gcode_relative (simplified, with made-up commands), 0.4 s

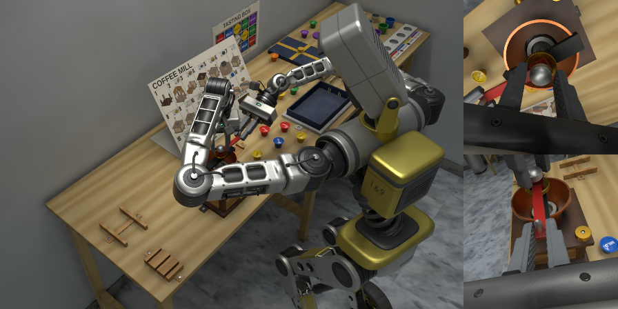R 364 206 190, -25 88 -41, 96 27 0, 14. L 340 299 208, 0 -1 -100, 48 88 -1, 32. Base. Camera -490 832 1140, 59 -41 -70, -57 -82 0

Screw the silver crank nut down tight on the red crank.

T1 G91 G1 X0.0 Y0.0 Z0.0 A0.0 B0.0 C0.0 S11.9
T2 G91 G1 X0.1 Y0.0 Z0.0 A0.7 B0.4 C50.5 S31.6
